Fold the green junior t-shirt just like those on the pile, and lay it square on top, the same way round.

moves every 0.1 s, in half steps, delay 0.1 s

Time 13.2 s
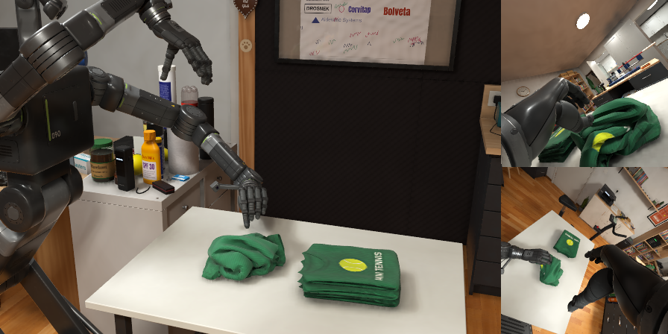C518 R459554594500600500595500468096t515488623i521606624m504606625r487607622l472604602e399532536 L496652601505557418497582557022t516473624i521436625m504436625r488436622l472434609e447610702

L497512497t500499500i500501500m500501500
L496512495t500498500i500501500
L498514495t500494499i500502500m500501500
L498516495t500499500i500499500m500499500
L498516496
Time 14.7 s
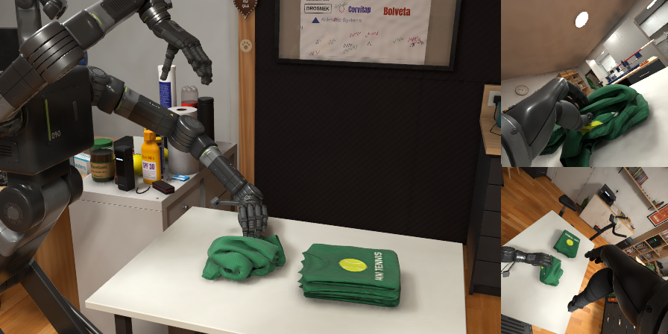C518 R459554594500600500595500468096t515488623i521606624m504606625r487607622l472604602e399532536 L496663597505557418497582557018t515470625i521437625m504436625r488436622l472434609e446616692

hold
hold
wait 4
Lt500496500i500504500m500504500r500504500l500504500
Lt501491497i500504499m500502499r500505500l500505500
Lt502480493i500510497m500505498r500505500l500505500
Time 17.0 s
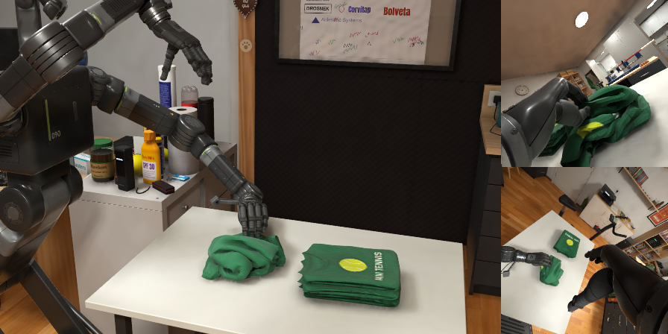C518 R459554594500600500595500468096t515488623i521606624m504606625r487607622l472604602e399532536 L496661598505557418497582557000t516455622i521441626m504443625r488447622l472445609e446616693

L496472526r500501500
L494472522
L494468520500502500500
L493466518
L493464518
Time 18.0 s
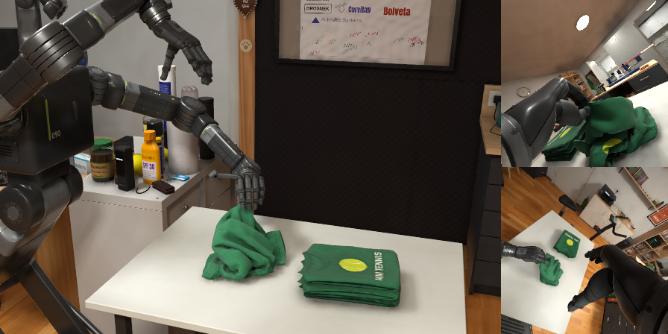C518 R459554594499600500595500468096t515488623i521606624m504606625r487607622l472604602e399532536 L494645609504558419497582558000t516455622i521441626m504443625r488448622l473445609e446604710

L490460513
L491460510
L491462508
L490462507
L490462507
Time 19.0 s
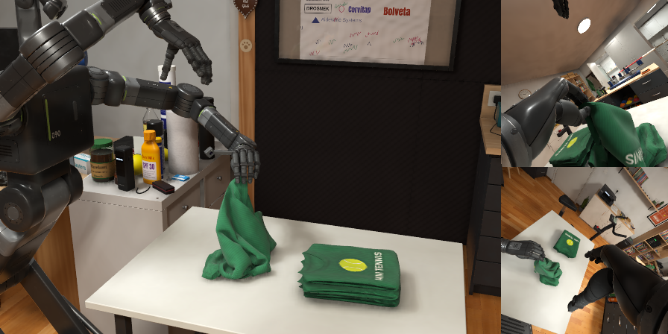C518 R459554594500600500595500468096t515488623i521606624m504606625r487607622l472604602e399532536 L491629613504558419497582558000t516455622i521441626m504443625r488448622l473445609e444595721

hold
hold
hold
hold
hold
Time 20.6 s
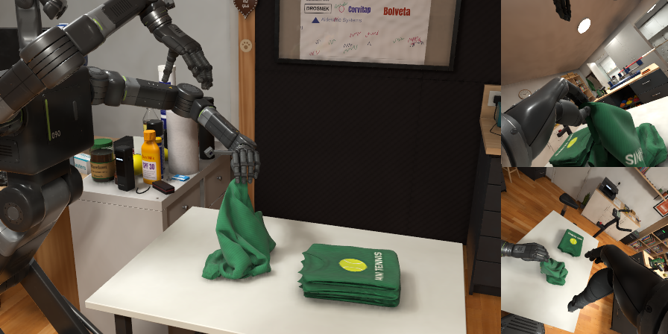C518 R459557595498599511593506463096t515488623i521606624m504606625r487607622l472604602e400535534 L491629613504558419497582558000t516455622i521441626m504443625r488448622l473445609e444595721

R503526501541524508500e501534471
R502530504548528510500e501542467
R503530501552532514500e497546464
R502530499556536519500e491548460
R502530499560542522500
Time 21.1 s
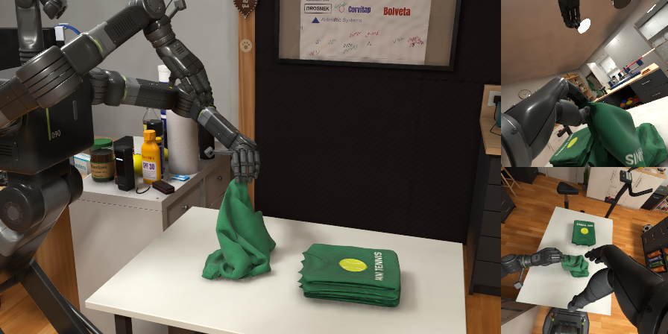C518 R461564597497587548581530450096t515488623i521606624m504606625r487607622l472604602e399544526 L491629613504558419497582558000t516455622i521441626m504443625r488448622l473445609e444595721

R500530496563546525500
R500530491566550532500
R502528486569554537500
R503528481569558544500e471558458
R500530476570560550500e465560461
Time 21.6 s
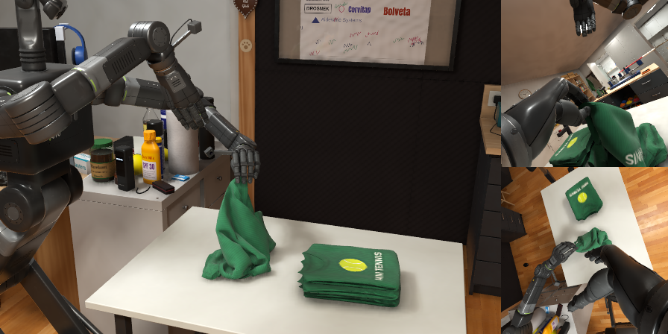C518 R462571598510547588544577454096t515488623i521606624m504606625r487607622l472604602e396559515 L491629613504558419497582558000t516455622i521441626m504443625r488448622l473445609e444595721

R499530468570560554500
R499532463570562559500
R497534458569562563500
R495536454569560568500
R492540451569560572500e443556470
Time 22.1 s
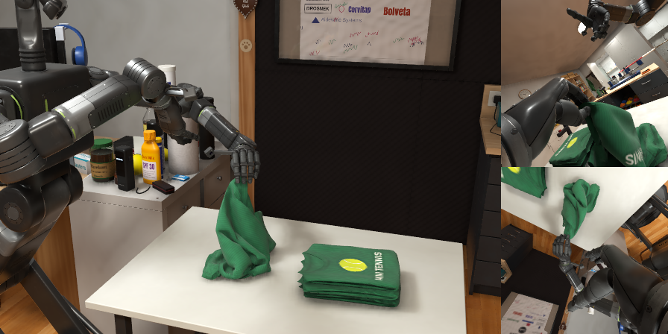C518 R465578590550504586483598505096t515488623i521606624m504606625r487607622l472604602e385575505 L491629613504558419497582558000t516455622i521441626m504443625r488448622l473445609e444595721

R489542450569558577500e443554475
R486542449569556577500e440546478
R484544448569554577500e437538480
R479544448566550576500e435534483
R477544449565546574500e436528484
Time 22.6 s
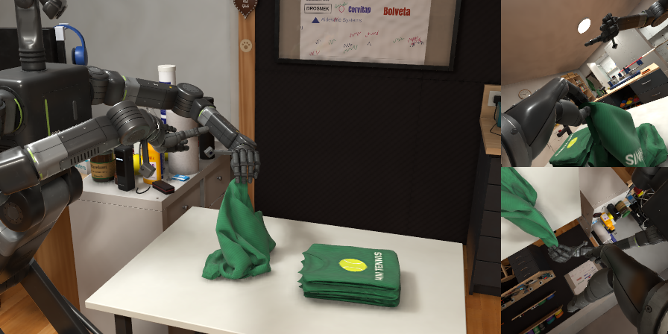C518 R464589575586509551451546574096t515488623i521606624m504606625r487607622l472604602e369587498 L491628613504558419497582558000t516455622i521441626m504443625r488448622l473445609e444595721

R476542451565546572500e438522488
R474540457563542568500e439516490
R473536459559540566500e444510492
R474534461558538562500e447506493
R475530463555534556500e447506495
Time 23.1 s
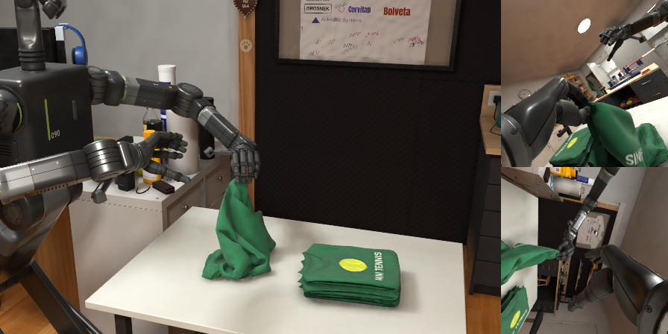C518 R458602561585544530483470594096t515488623i521606624m504606625r487607622l472604602e353592495 L491629613504558419497582558000t516455622i521441626m504443625r488448622l473445609e444595721

R475526467551532552500e453500497
R476524471547530547500e457496497
R479522472545528542500
R481518476539524535500
R482514479533520529500
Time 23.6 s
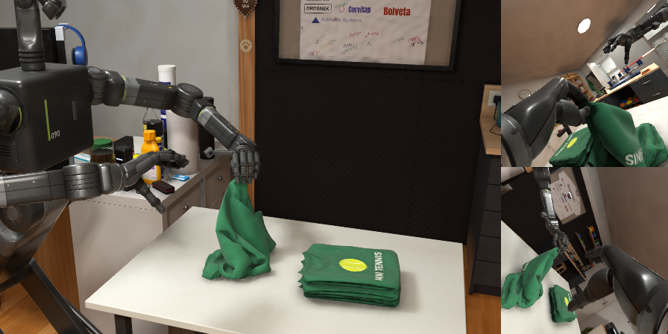C518 R451611552566567535534432565096t515488623i521606624m504606625r487607622l472604602e339592493 L491629613504558419497581558000t516455622i521441626m504443625r488448622l473445609e444595721

R486512482527518525500
R490510487522516521500e483498501
R492506491518512516500
R493504494511506510500
R496500495506504504500
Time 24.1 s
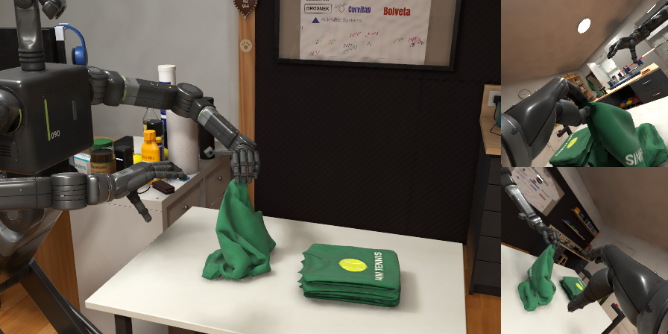C518 R448614549558571541555429544096t515488623i521606624m504606625r487607622l472604602e335591493 L491628613504558419497581558000t516455622i521441626m504443625r488448622l473445609e444595721

R497498499503502501500
hold
R499498503
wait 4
R496496502
hold
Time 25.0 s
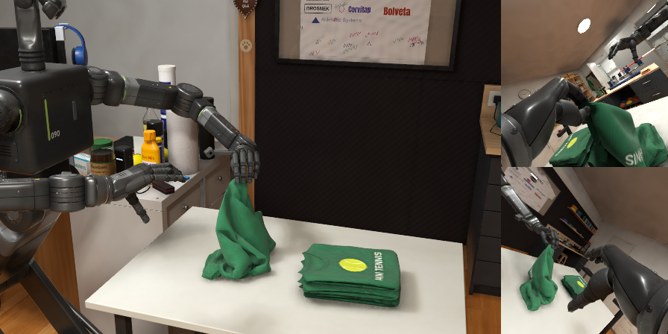C518 R447614548557571542557429541096t515488623i521606624m504606625r487607622l472604602e334590493 L491629613504558419497581558000t516455622i521441626m504443625r488448622l473445609e444595721

hold
hold
L493478505500496500500
L491456508500494500500
L489442509500492500500
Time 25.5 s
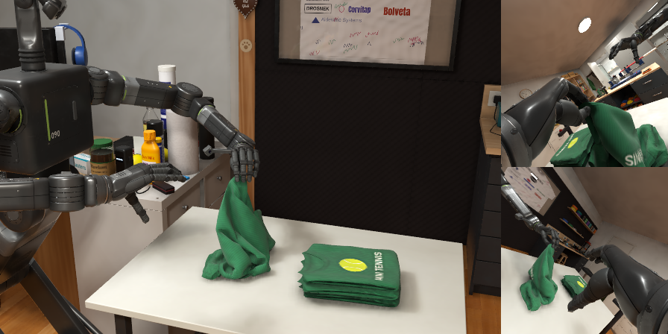C518 R447614548557571542557429541096t515488623i521606624m504606625r487607622l472604602e334590493 L490626614506558419496581558000t516455622i521441626m504443625r488448622l473445609e443594722

L487442510498492501500
L487442510498492501500
L489442509500492500500
L489440509500492500500
L488438507500492500500
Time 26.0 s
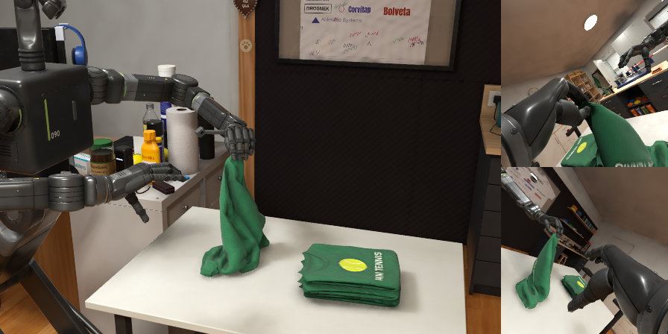C518 R447614548557571542557429541096t515488623i521606624m504606625r487607622l472604602e334590493 L488611616511558419492582557000t516455622i521441626m504443625r488448622l473445609e440588729

L488436507500490500500
L488434507500490500500
L490432507498490501500
L489432505497490499500
L491430504499490498500
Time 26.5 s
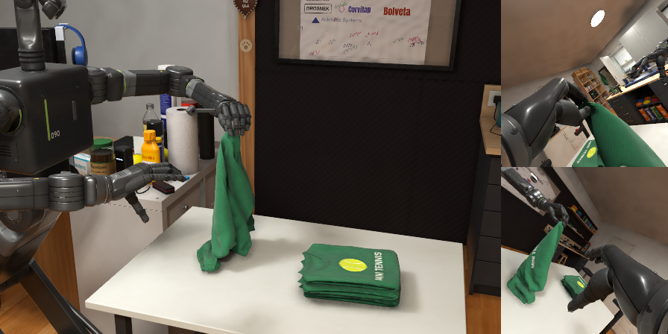C518 R447614548557571542557429541096t515488623i521606624m504606625r487607622l472604602e334590493 L485593618519557420486582556000t516455622i521441626m504443625r488448622l473445609e435580736

L491428504500490500500
L493428503498492501500
L492430501497492499500
L492430501497492497500
L492430501495492498500
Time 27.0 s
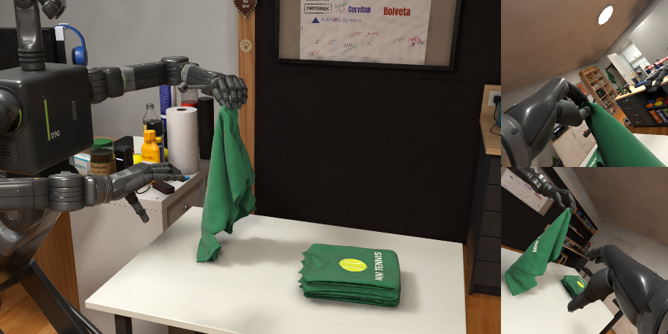C518 R447614548557571542557429541096t515488623i521606624m504606625r487607622l472604602e334590493 L484576618525556421483583554000t516455622i521441626m504443625r488448622l473445609e434572738

L492430501496492500500
L494432501497494499500
L493434499497494499500
L495438498497492497500
L494440496497492497500
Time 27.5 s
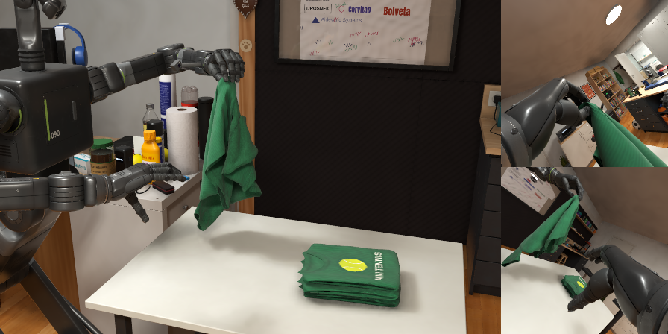C518 R447614548557571542557429541096t515488623i521606624m504606625r487607622l472604602e334590493 L482559618531554422480584550000t516455622i521441626m504443625r488448622l473445609e432563738

L494440496497494499500
L495442498497494499500
L495442498496494500500
L495446498497494499500
L497450497497494499500t503478489
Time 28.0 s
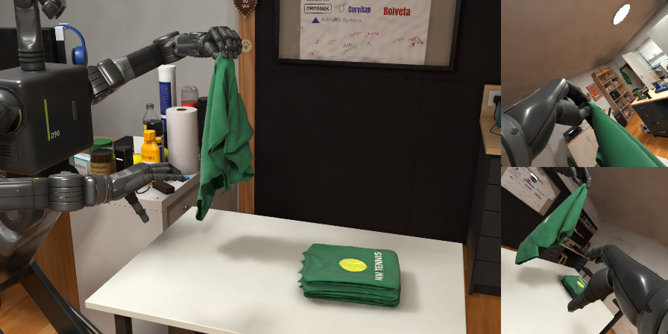C518 R447614548557571542557429541096t515488623i521606624m504606625r487607622l472604602e334590493 L481543617537551422478586546000t516455622i521441626m504443625r488448622l473445609e430551737

L497466499
hold
R501498502 L500496500
hold
hold
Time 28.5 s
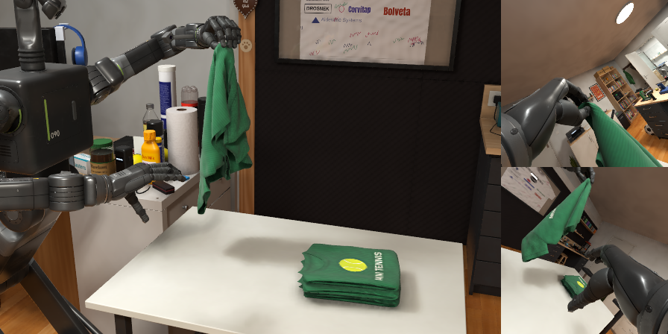C518 R447614548557571542557429541096t515488623i521606624m504606625r487607622l472604602e334590493 L481539616538550422477586545000t516455622i521440626m504443625r488448622l473445609e429548736

hold
hold
L499500503
hold
L501498502
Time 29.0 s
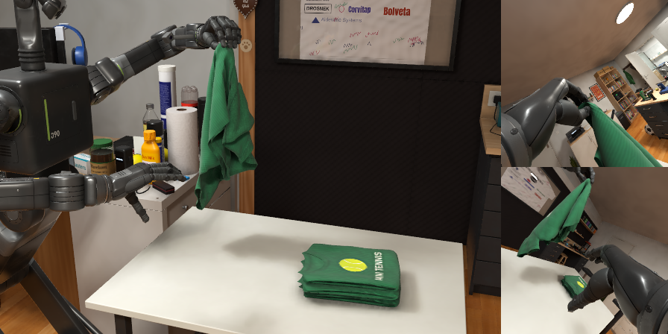C518 R447614548557571542557429541096t515488623i521606624m504606625r487607622l472604602e334590493 L481539617538550422477586545000t516455622i521440626m504443625r488448622l473445609e429548736

hold
hold
hold
hold
hold
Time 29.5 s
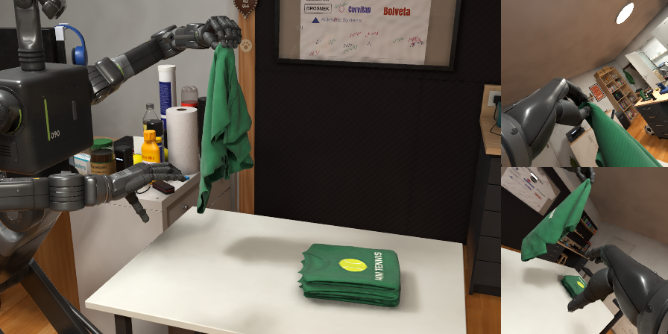C518 R447614548557571542557429541096t515488623i521606624m504606625r487607622l472604602e334590493 L481539617538550422477586545000t516455622i521440626m504443625r488448622l473445609e429548736

hold
hold
hold
hold
hold
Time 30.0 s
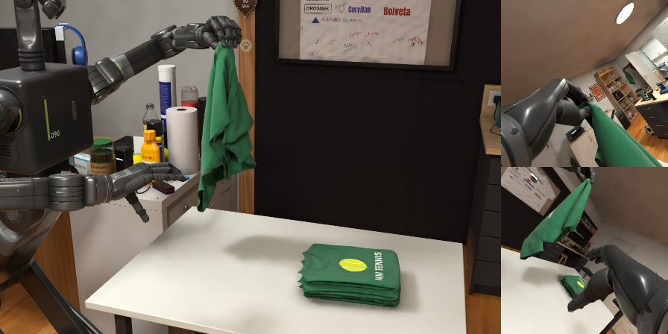C518 R447614548557571542557429541096t515488623i521606624m504606625r487607622l472604602e334590493 L481539617538550422477586545000t516455622i521440626m504443625r488448622l473445609e429548736

hold
hold
hold
hold
hold
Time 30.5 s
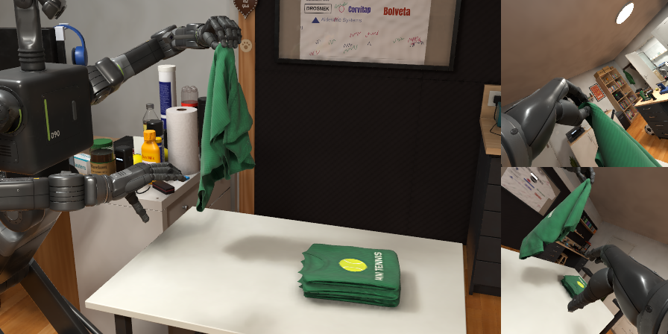C518 R447614548557571542557429541096t515488623i521606624m504606625r487607622l472604602e334590493 L481539617538550422477586545000t516455622i521440626m504443625r488448622l473445609e429548736

hold
hold
hold
hold
hold
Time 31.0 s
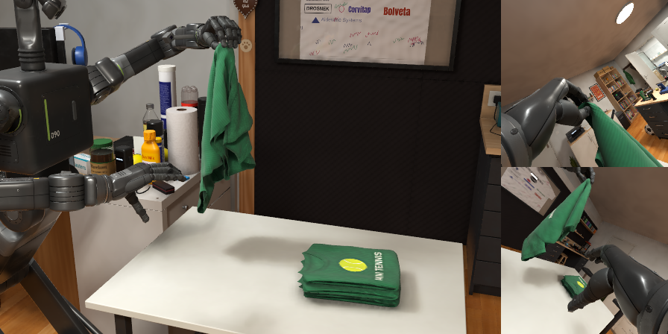C518 R447614548557571542557429541096t515488623i521606624m504606625r487607622l472604602e334590493 L481539617538550422477586545000t516455622i521440626m504443625r488448622l473445609e429548736

hold
hold
hold
hold
hold
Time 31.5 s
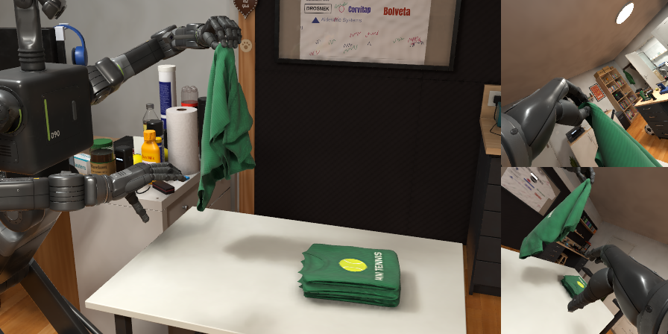C518 R447614548557571542557429541096t515488623i521606624m504606625r487607622l472604602e334590493 L481539617538550422477586545000t516455622i521440626m504443625r488448622l473445609e429548736

B500492500
B500478500
B500466500
B500462500
B500467500
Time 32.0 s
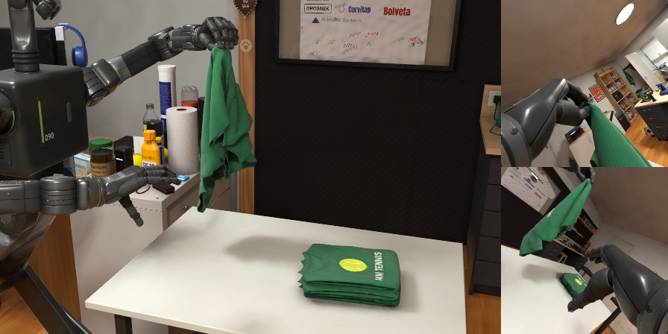C518 R444613539557571542557429542096t515488623i521606624m504606625r487607622l472604602e331590486 L478539608538550422477587545000t516455622i521440626m504443625r488448622l473445609e427548728

B500480500
hold
hold
hold
hold
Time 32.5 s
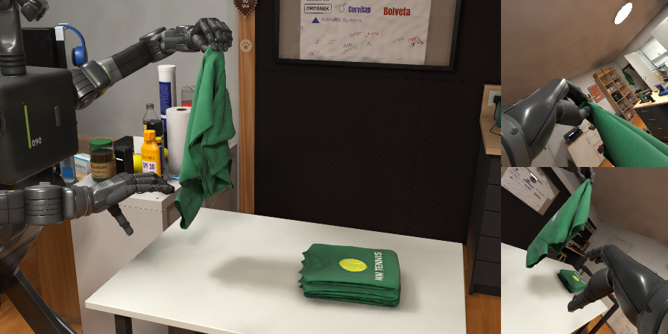C518 R442613533557571542557429542096t515488623i521606624m504606625r487607622l472604602e329590477 L476539602538550422477587544000t516455622i521440626m504443625r488448622l473445609e423549720

hold
hold
hold
hold
hold
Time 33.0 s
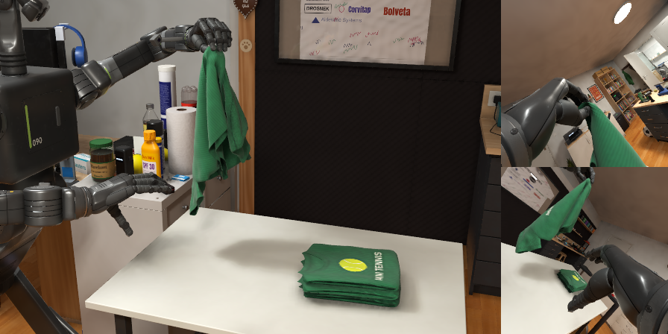C518 R441614531557571542557429541096t515488623i521606624m504606625r487607622l472604602e329590477 L476539599538550422477586545000t516455622i521440626m504443625r488448622l473445609e424548719

hold
hold
hold
hold
hold
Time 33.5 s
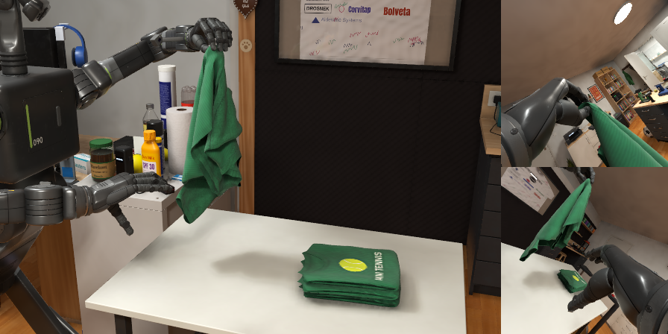C518 R442614532557571542557429541096t515488623i521606624m504606625r487607622l472604602e329590477 L476539600538550422477586545000t516455622i521440626m504443625r488448622l473445609e424548719

hold
hold
hold
hold
hold
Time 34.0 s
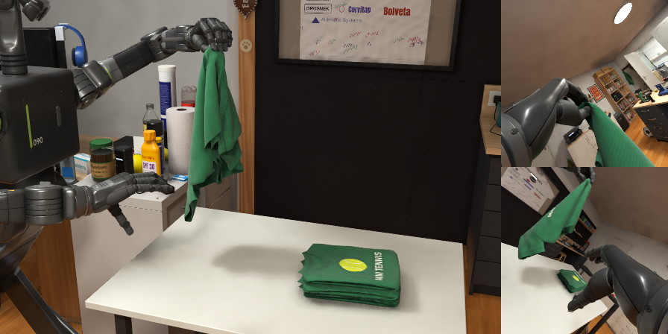C518 R442614532557571542557429541096t515488623i521606624m504606625r487607622l472604602e329590477 L476539600538550422477586545000t516455622i521440626m504443625r488448622l473445609e424548720

hold
hold
hold
hold
hold
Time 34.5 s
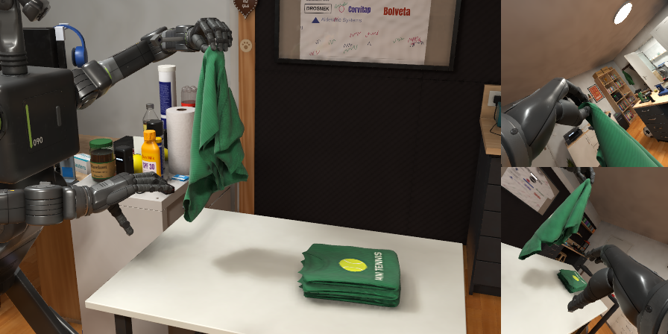C518 R442614532557571542557429541096t515488623i521606624m504606625r487607622l472604602e329590477 L476539600538550422477586545000t516455622i521440626m504443625r488448622l473445609e424548720

hold
hold
hold
hold
hold
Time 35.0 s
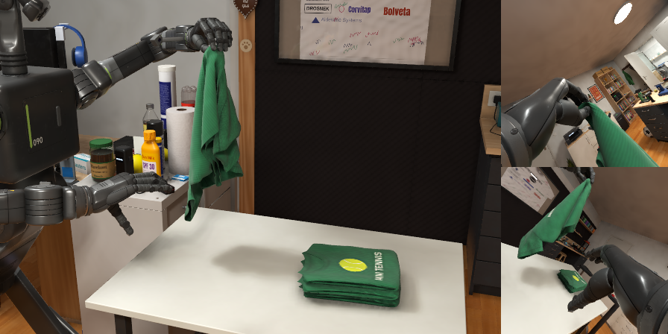C518 R442614532557571542557429541096t515488623i521606624m504606625r487607622l472604602e329590477 L476539600538550422477586545000t516455622i521440626m504443625r488448622l473445609e424548719

hold
hold
hold
hold
hold
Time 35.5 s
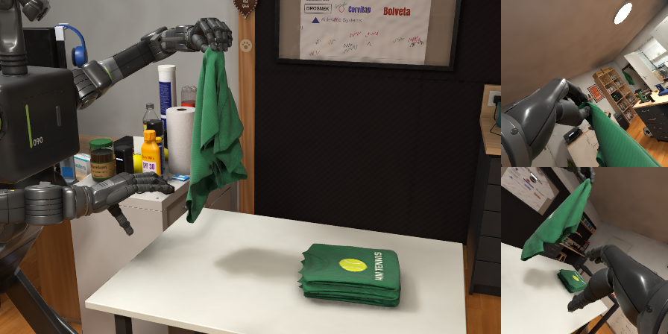C518 R442614532557571542557429541096t515488623i521606624m504606625r487607622l472604602e329590477 L476539600538550422477586545000t516455622i521440626m504443625r488448622l473445609e424548719

hold
hold
hold
hold
hold
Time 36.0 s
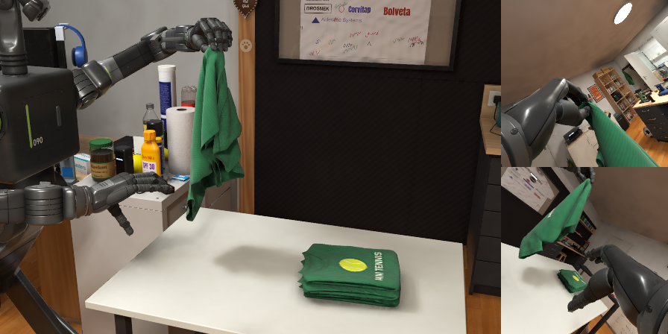C518 R442614532557571542557429541096t515488623i521606624m504606625r487607622l472604602e329590477 L476539600538550422477586545000t516455622i521440626m504443625r488448622l473445609e424548719

hold
hold
hold
hold
hold
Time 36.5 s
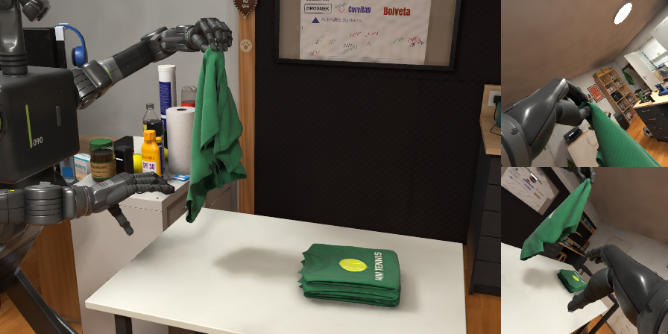C518 R442614532557571542557429541096t515488623i521606624m504606625r487607622l472604602e329590477 L476539600538550422477586545000t516455622i521440626m504443625r488448622l473445609e424548719

hold
hold
hold
hold
hold
R499504494499504503500 L503502488500498500500
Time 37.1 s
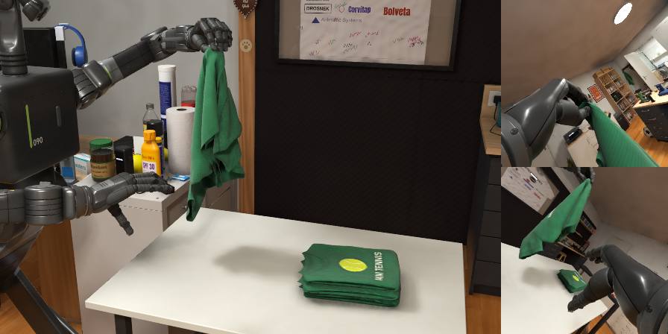C518 R442614532557571542557429541096t515488623i521606624m504606625r487607622l472604602e329590477 L476539600538550422477586545000t516455622i521440626m504443625r488448622l473445609e424548719

R501510487498506505500 L508504474
R504514483498508505500 L513508466501496502500
R504514483498508505500 L513508466
R502514484498508505500 L511508467500496500500
R502512484498508505500 L510506467500496500500
